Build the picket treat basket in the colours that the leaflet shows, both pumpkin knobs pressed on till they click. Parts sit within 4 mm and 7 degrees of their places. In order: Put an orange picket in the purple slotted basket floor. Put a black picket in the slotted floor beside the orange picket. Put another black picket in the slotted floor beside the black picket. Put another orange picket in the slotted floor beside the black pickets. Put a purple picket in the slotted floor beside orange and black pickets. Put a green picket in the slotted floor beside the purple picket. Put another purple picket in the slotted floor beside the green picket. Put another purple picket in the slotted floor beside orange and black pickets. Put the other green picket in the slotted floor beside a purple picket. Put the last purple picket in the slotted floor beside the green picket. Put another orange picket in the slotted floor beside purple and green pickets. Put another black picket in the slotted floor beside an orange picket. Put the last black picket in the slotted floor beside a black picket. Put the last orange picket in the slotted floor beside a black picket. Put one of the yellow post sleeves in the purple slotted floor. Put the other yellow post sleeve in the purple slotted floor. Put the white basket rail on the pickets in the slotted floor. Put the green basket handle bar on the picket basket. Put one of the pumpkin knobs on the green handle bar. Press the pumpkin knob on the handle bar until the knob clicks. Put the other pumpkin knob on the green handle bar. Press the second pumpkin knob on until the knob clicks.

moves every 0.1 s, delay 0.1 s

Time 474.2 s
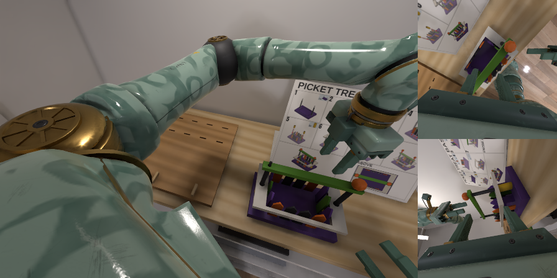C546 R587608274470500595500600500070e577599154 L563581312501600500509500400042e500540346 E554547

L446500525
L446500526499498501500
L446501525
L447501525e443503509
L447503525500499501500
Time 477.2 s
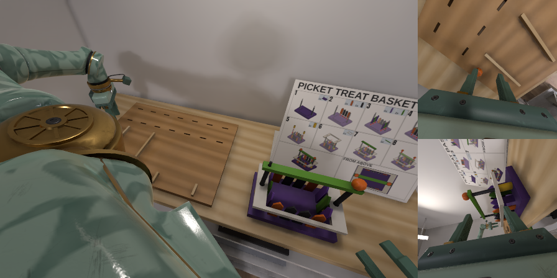C546 R587608274470500595500600500070e577599154 L405617388500600499519499402042e399535322 E554547

L485516509e507509509
L494513505e505507506
L498509502e503504504
L500506500e502500502
Le500500499
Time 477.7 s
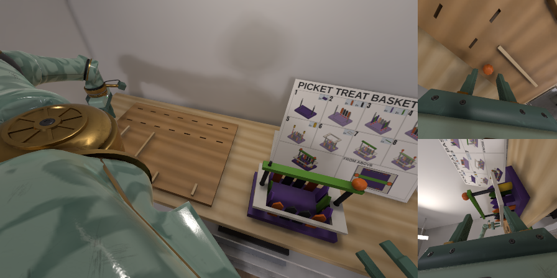C546 R587608274470500595500600500070e577599154 L400623391500600499520500402042e401538325 E554547

hold
hold
hold
hold
L500499500500504500500
L500499500500508500500
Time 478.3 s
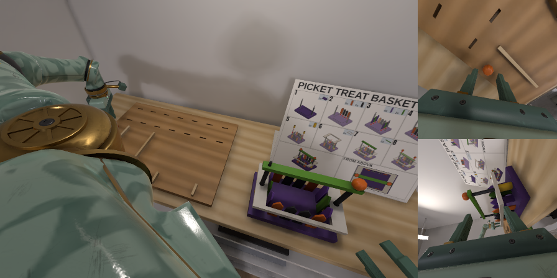C546 R587608274470500595500600500070e577599154 L400623391500600500518500402042e401538325 E554547

L501499499500512500500
L501500499500514499500
L501504499500514499500
L501510500500512500500
L500516500500507500500
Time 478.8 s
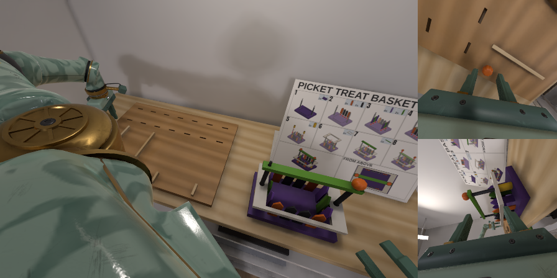C546 R587608274470500595500600500070e577599154 L401625391500600500495500400042e402539326 E554547

L500519500
L500512500
L500504500
hold
hold
L500500500500500500460
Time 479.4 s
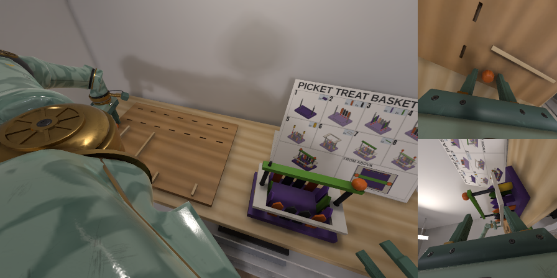C546 R587608274470500595500600500070e577599154 L401630391500600500493500400042e403540328 E554547

L500500499500500500460
L500499499500500500469
hold
L499498500
L500487500
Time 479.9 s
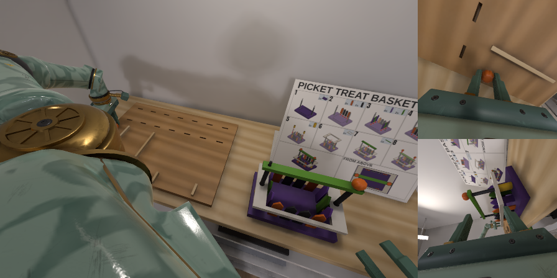C546 R587608274470500595500600500070e577599154 L401630391500600500493500400026e403540327 E554547

L501474500
L504460497
L510454494e488484483
L521456488500499500500
L533464482
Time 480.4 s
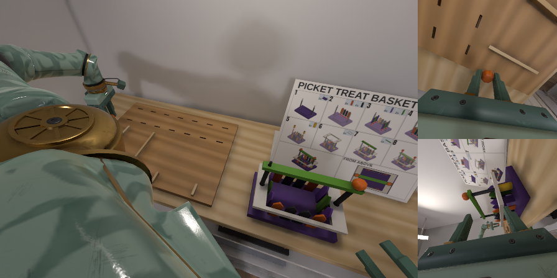C546 R587608274470500595500600500070e577599154 L404613389500600500493500400026e398533320 E554547

L542475477499499500500
L546485474499498500500e495492490
L548490473e496497492
L549490473500498499500e497498494
L549490473e500498499
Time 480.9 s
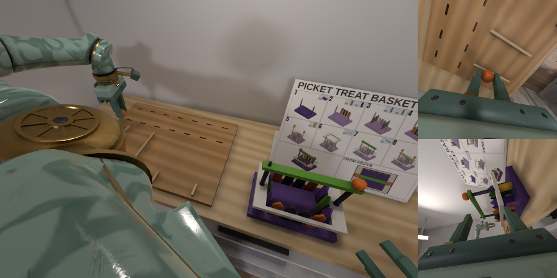C546 R587608274470500595500600500070e577599154 L426603377499600500495500400026e395528314 E554547

L549490473e502499503
L549491473499498500500e504502508
L549490473e506503512
L549490473e508504515
L548490473500499499500e511506518
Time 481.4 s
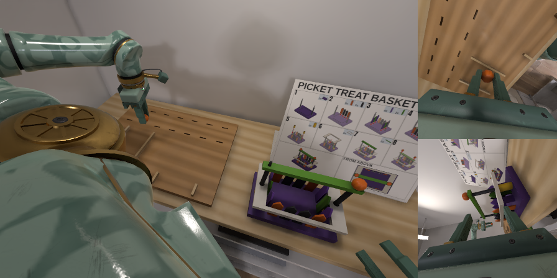C546 R587608274470500595500600500070e577599154 L451598363499600500498500400026e398529319 E554547

L548491474500498499500e516508523
L548490474e519508526
L548490474499498500500e523510530
L548490474e529512533
L549490475500498500500
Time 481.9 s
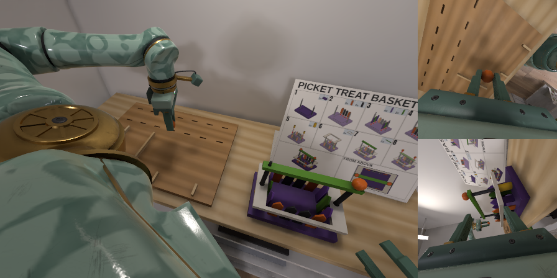C546 R587608274470500595500600500070e577599154 L476592350499600500501500400026e409533333 E554547

L548491475
L548491474500499499500
L548490474500499499500
L548490474
L547490473499498500500e560509523
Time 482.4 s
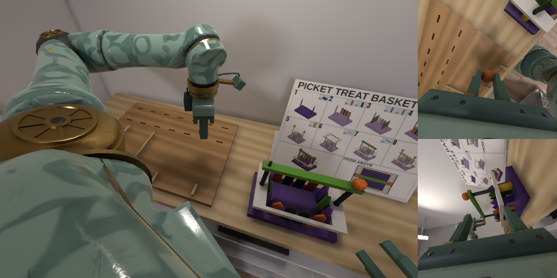C546 R587608274470500595500600500070e577599154 L502587337500600500504500400026e434541350 E554547

L547490473
L548490474500498500500
L547491474
L545492475500499499500
L538495479500499499500
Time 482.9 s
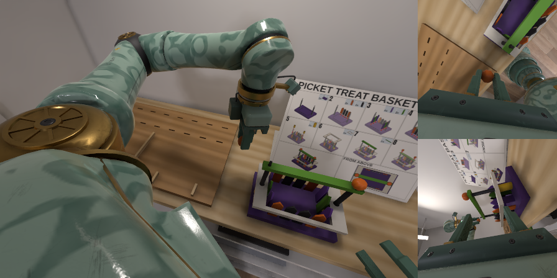C546 R586608274470500595500600500070e577599154 L526582323499600500507500400026e467542355 E554547

L530497483
L519501489
L511504494
L504505497
L501504499
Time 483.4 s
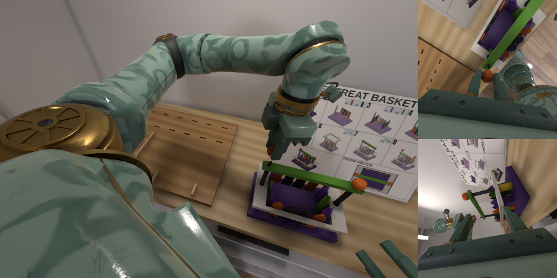C546 R586608274470500595500600500070e577599154 L538582316500600500507500400026e479543354 E554547

hold
hold
hold
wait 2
L500507499
L500513499
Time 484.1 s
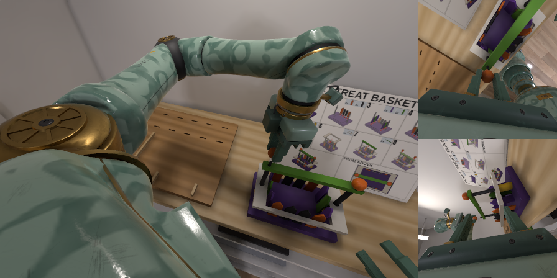C546 R587608274470500595500600500070e577599154 L539584316500600500507500400026e479544354 E554547

L500513500
L500509500
L500507500
L500506499
L500508500
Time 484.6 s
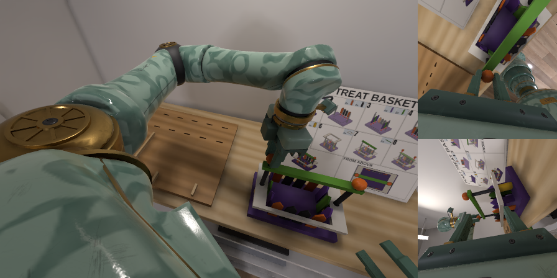C546 R587608274470500595500600500070e577599154 L539589316500600500507500400026e478547354 E554547

L500509500
L499506500
hold
hold
hold
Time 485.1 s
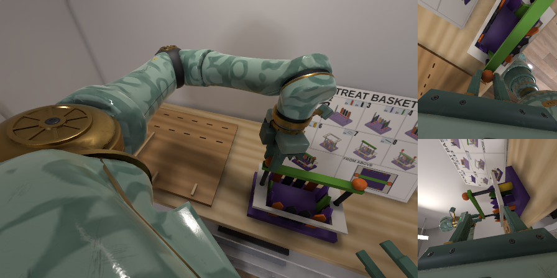C546 R587608274470500595500600500070e577599154 L539592316500600500507500400026e478548354 E554547

L500500500500500500510
L500500500500500500508
hold
L499495499
L499490499
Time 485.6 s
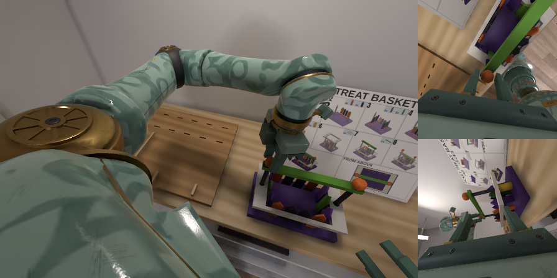C546 R586608273470500595500600500070e577599154 L539591316500600500507500400034e478548354 E554547

L500487500
L500486500
L500490500
hold
hold
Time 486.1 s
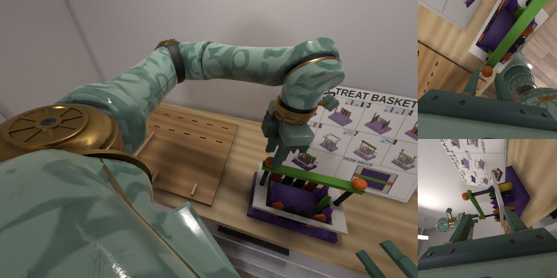C546 R587608273470500595500600500070e577599154 L539586316500600500507500400034e478545354 E554547

L500500500500500500479
hold
hold
hold
hold
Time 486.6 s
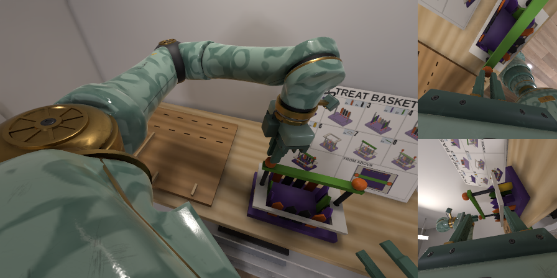C546 R586608273470500595500600500070e577599154 L539586316500600500507500400013e479545354 E554547

L499502499
L499505499
L500507500
L500507500
L500509500
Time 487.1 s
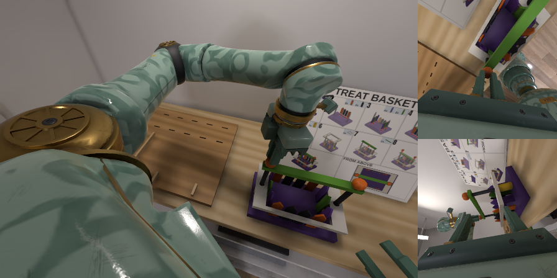C546 R587608274470500595500600500070e577599154 L539588316500600500507500400013e478546354 E554547

L499511500
L499512500
hold
L499506500
L500498500500500501521
L500495500
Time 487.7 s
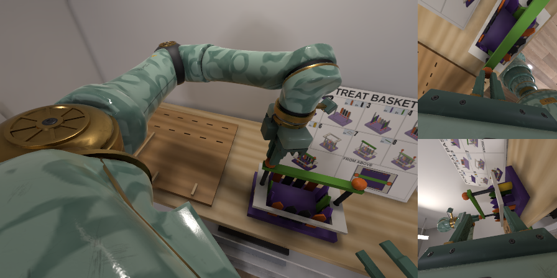C546 R586608273470500595500600500070e577599154 L539588316500600500507500400030e478546354 E554547

L499495500
hold
hold
L500503500
L500508500
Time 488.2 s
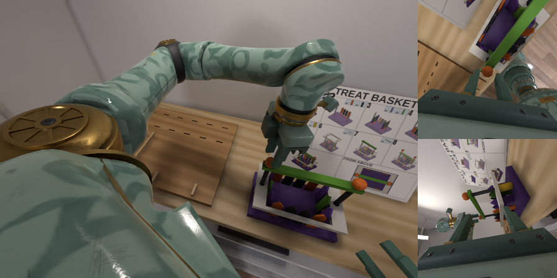C546 R587608273470500595500600500070e577599154 L539587316500600500507500400034e478546354 E554547

L500512500
L500512500
L499508499
L499503499
hold
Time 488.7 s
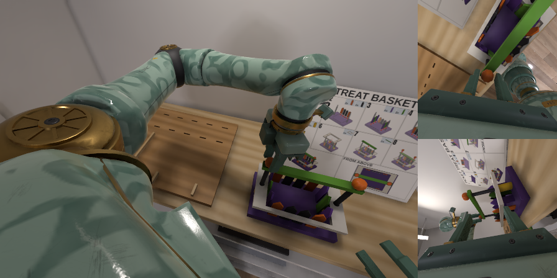C546 R587608273470500595500600500070e577599154 L539592316500600500507500400034e478548354 E554547

L500500500500500500466
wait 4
L500499500
L500498500
L500497500
hold
hold
L500499500
L500500500500500500512
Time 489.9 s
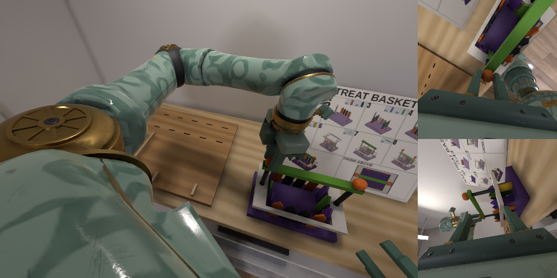C546 R586608273470500595500600500070e577599154 L539592316500600500507500400026e478548353 E554547

L500500500
hold
hold
L499498499
L499489499
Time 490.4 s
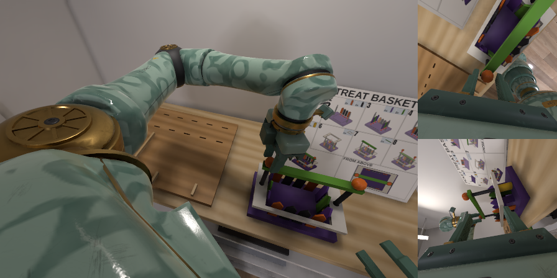C546 R587608273470500595500600500070e577599154 L539592316500600500507500400038e478548354 E554547

L498479500500500500522
L491470503
L482466506
L472471509
L466479510
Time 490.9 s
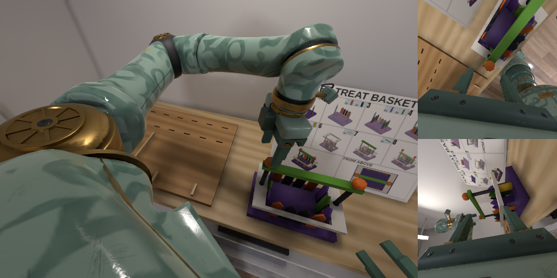C546 R586608273470500595500600500070e577599154 L534579318500600500507500400060e472540355 E554547

L469485509
L477490507
L488495504
L496498501
L499499500
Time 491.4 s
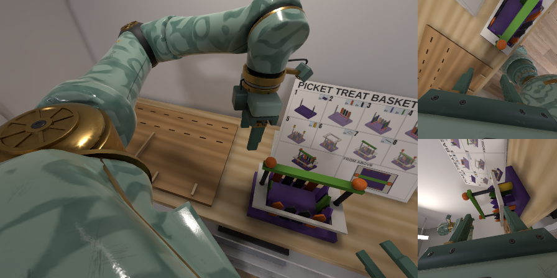C546 R587608273470500595500600500070e577599154 L522573321500600500507500400060e461537356 E554547

hold
hold
hold
R499500491
R498500481
R496499473
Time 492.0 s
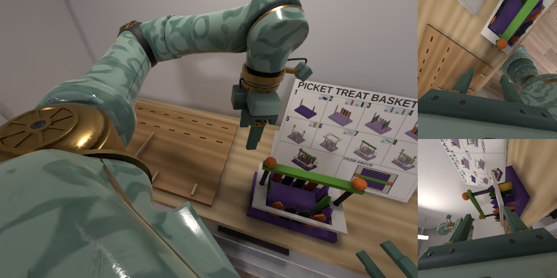C546 R586608271470500595500600500070e576598150 L522573321500600500507500400060e461537355 E554547

R495499471
R496499474
R497500480
R498500489
hold
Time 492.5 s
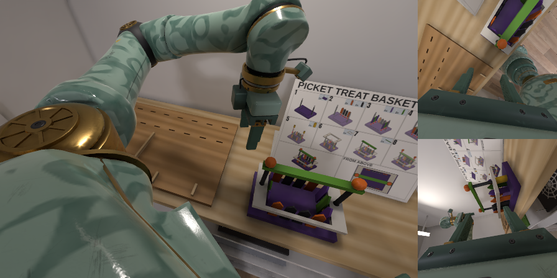C546 R585608259470500596500600500070e573595140 L522573321500600500507500400060e461537356 E554547

hold
hold
hold
hold
hold
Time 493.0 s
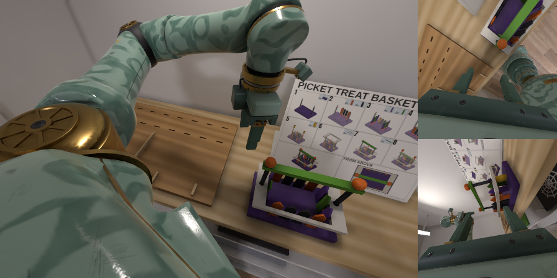C546 R584608258470500595500600500070e573595140 L522573321500600500507500400060e461537356 E554547

hold
hold
hold
hold
hold
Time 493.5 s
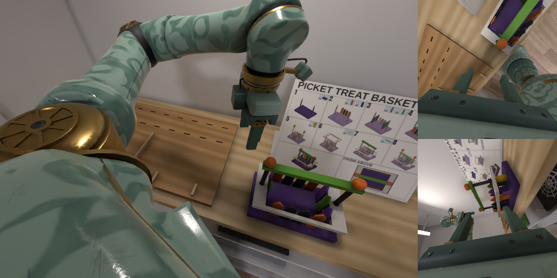C546 R585608258470500595500600500070e573595140 L522573321500600500507500400060e461537356 E554547

done
